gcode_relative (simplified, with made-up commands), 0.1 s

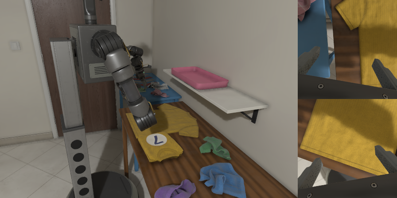R 292 -9 150, 44 16 -88, 35 -94 0, 110. L 487 252 201, 31 -14 -94, -42 -91 0, 110. Base. Camera -160 -1109 699, 41 83 -38, 90 -44 1

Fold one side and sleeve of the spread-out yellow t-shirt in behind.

T1 G91 G1 X0.0 Y7.7 Z-3.1 A0.2 B-0.3 C0.9 S70.0
T2 G91 G1 X8.7 Y-0.5 Z-5.7 A-0.3 B-0.6 C2.0 S70.0
